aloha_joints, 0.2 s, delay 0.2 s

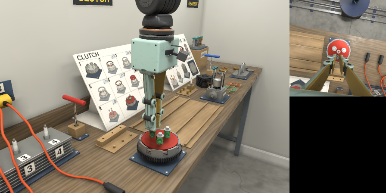R joints 12 42 104 0 34 -13, 785 -153 936, 0 0 -100, -3 100 0, 16. Torso joints 156. Camera 482 373 1250, 50 -79 -36, -84 -54 2
[0.202, 0.732, 1.811, 0.006, 0.597, -0.233, 0.09, 0.156]

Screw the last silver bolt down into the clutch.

[0.202, 0.733, 1.809, 0.007, 0.601, -0.895, 0.09, 0.156]
